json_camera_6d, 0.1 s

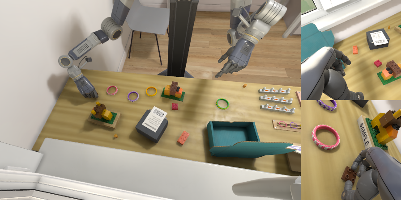R -337 -34 925, 7 49 87, 63 65 -42, 16, tips 17 25 107, 17 67 108, 6 44 70, -10 40 62, -21 39 57. L 295 -138 653, -32 35 88, 32 -83 45, 48, tips 15 -4 124, 15 -90 126, 6 -44 74, -10 -40 66, -21 -39 60. Base. Camera 1521, -7 -49 -87
{"right": {"position": [-0.337, -0.034, 0.925], "rotation": [0.770, -0.581, 0.266, 0.634, 0.648, -0.421], "gripper": 0.016, "thumb": [0.017, 0.025, 0.107], "index": [0.017, 0.067, 0.108], "middle": [0.006, 0.044, 0.070], "ring": [-0.010, 0.040, 0.062], "little": [-0.021, 0.039, 0.057]}, "left": {"position": [0.295, -0.138, 0.653], "rotation": [-0.892, -0.426, -0.149, 0.322, -0.832, 0.451], "gripper": 0.048, "thumb": [0.015, -0.004, 0.124], "index": [0.015, -0.090, 0.126], "middle": [0.006, -0.044, 0.074], "ring": [-0.010, -0.040, 0.066], "little": [-0.021, -0.039, 0.060]}, "base": [0.000, 0.000, 0.000]}

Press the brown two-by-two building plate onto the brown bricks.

{"right": {"position": [-0.337, -0.035, 0.922], "rotation": [0.770, -0.581, 0.266, 0.634, 0.648, -0.421], "gripper": 0.001, "thumb": [0.017, 0.030, 0.104], "index": [0.018, 0.060, 0.105], "middle": [0.006, 0.044, 0.067], "ring": [-0.010, 0.040, 0.060], "little": [-0.020, 0.040, 0.055]}, "left": {"position": [0.295, -0.138, 0.653], "rotation": [-0.892, -0.427, -0.150, 0.322, -0.832, 0.452], "gripper": 0.048, "thumb": [0.015, -0.003, 0.124], "index": [0.015, -0.090, 0.126], "middle": [0.006, -0.044, 0.074], "ring": [-0.010, -0.040, 0.066], "little": [-0.021, -0.039, 0.059]}, "base": [0.000, 0.000, 0.000]}
